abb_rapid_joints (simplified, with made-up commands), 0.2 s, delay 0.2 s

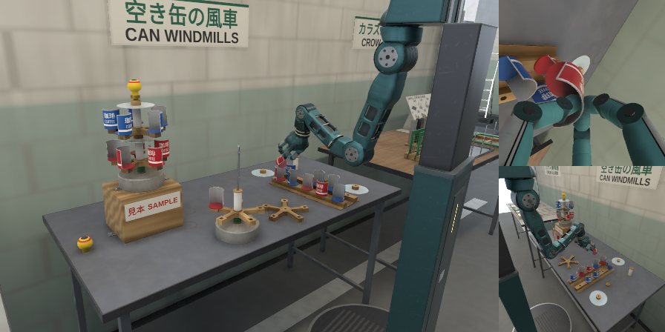R joints 3 9 113 -5 -112 10, 533 -61 188, 74 -24 -64, 62 -14 77, 0, tips 0 -10 152, 6 3 152, -7 4 152. Torso joints 716. Base. Camera -387 1195 643, 63 -71 -32, -74 -67 2
MoveAbsJ [3.1,8.9,113.3,-4.9,-112.3,10.4], v10, fine, tool0;
g_MoveTo 0.0;
Set_thumb [0.0,-9.9,152.0];
Set_index [6.1,3.5,151.6];
Set_middle [-6.5,3.8,151.8];
Set_torso [716.5];
Set_base [0.0,0.0,0.0];

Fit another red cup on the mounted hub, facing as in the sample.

MoveAbsJ [-4.3,7.3,114.3,-16.9,-111.2,-19.7], v300, fine, tool0;
Set_thumb [0.0,0.1,147.0];
Set_index [-2.9,-3.4,146.3];
Set_middle [5.5,-3.2,143.8];
